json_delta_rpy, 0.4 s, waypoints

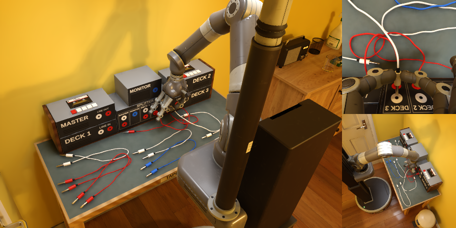R 567 -108 94, -1 5 -100, 0 100 5, 6, tips 0 -17 158, 30 106 171, 0 12 161, -30 110 169. Camera -363 570 996, 63 -45 -63, -55 -83 4

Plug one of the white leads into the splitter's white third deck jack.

{"arm": {"position": {"x": 3.2, "y": 0.4, "z": -5.1}, "rotation": {"roll": 0.1, "pitch": -0.1, "yaw": 0.1}, "grip": 0.00, "thumb": {"thumb_x": 0.0, "thumb_y": 16.0, "thumb_z": -10.0}, "index": {"index_x": 0.0, "index_y": -5.8, "index_z": 2.7}, "middle": {"middle_x": 0.0, "middle_y": -26.0, "middle_z": -18.9}, "ring": {"ring_x": 0.0, "ring_y": -3.1, "ring_z": 1.1}}}
